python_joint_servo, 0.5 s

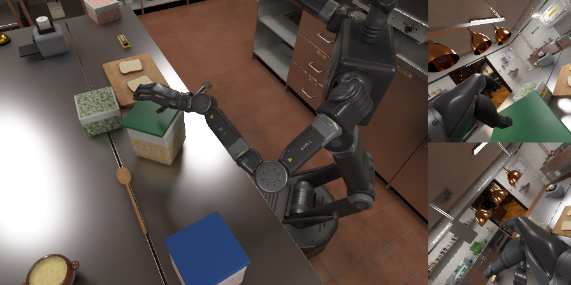R joints 104 20 -52 116 -135 69 -33, 378 106 620, 17 99 0, 99 -17 3, 96, tips 15 -12 123, 21 106 124, 4 106 125, -13 107 122, -28 104 102. L joints 47 50 -37 100 15 -42 46, 644 304 242, 70 -2 -72, -72 3 -70, 74, tips 15 -3 125, 21 -92 126, 4 -92 125, -12 -93 122, -28 -94 107. Torso joints 376. Camera 191 996 956, 20 -62 -76, -95 -31 1
right.servo_j([1.813, 0.344, -0.915, 2.023, -2.352, 1.208, -0.569])
right.gripper.move(0.096)
right.move_thumb(0.015, -0.012, 0.123)
right.move_index(0.021, 0.106, 0.124)
right.move_middle(0.004, 0.106, 0.125)
right.move_ring(-0.013, 0.107, 0.122)
right.move_little(-0.028, 0.104, 0.102)
left.servo_j([0.812, 0.869, -0.642, 1.744, 0.270, -0.732, 0.808])
left.gripper.move(0.074)
left.move_thumb(0.015, -0.003, 0.125)
left.move_index(0.021, -0.092, 0.126)
left.move_middle(0.004, -0.092, 0.125)
left.move_ring(-0.012, -0.093, 0.122)
left.move_little(-0.028, -0.094, 0.107)
torso.move(0.376)

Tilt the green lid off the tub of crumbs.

right.servo_j([1.815, 0.343, -0.914, 2.024, -2.352, 1.209, -0.567])
left.servo_j([0.873, 0.818, -0.699, 1.620, 0.340, -0.720, 0.738])
left.gripper.move(0.075)
left.move_thumb(0.015, -0.002, 0.124)
left.move_index(0.021, -0.092, 0.125)
left.move_ring(-0.012, -0.092, 0.122)
